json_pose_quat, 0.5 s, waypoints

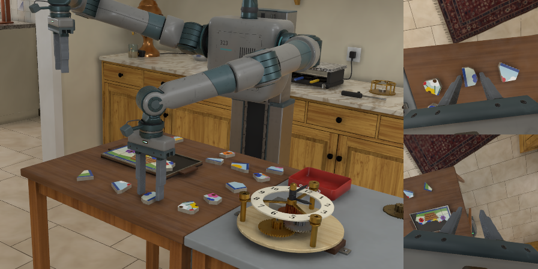R 618 -401 283, 0 0 -100, -46 -89 0, 53. L 785 100 20, 0 0 -100, -5 -100 0, 55. Base. Camera 1874 923 607, -82 -50 -29, -53 85 4
{"right": {"position": [0.618, -0.401, 0.283], "rotation": [0.000, -0.972, 0.235, 0.001], "gripper": 0.053}, "left": {"position": [0.785, 0.100, 0.020], "rotation": [0.000, 1.000, -0.025, 0.001], "gripper": 0.055}, "base": [0.000, 0.000, 0.000]}

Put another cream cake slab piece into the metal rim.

{"right": {"position": [0.617, -0.401, 0.283], "rotation": [-0.001, -0.973, 0.231, 0.000]}, "left": {"position": [0.785, 0.100, 0.022], "gripper": 0.038}, "base": [-0.001, -0.001, 0.000]}
